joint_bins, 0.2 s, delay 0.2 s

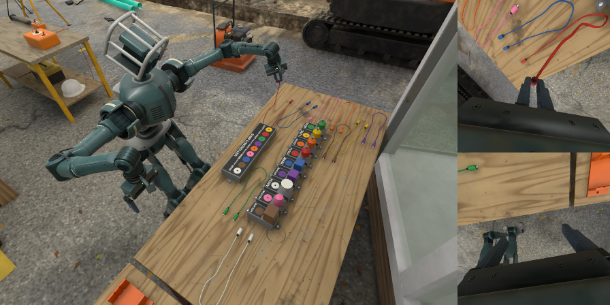R joints 132 75 -111 96 -78 108 -159, 399 -442 235, 0 0 -100, 0 -100 0, 110. L joints 111 59 -97 74 75 -100 -44, 533 497 227, 15 35 -93, -79 -52 -32, 13. Torso joints 369. Base. Camera 919 -704 988, -36 57 -74, 87 49 -4

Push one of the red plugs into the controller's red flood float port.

128 128 128 128 128 128 128 255 124 124 141 151 138 136 191 1 128 128 128 128
